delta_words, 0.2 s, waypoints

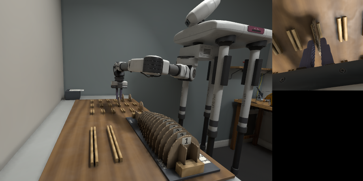R -117 214 984, 0 100 1, 95 0 31, 13. Base. Camera 286, 1 16 99, 100 -5 0

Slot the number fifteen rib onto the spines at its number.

R right 0 tipaway 0 close 13 B500500500
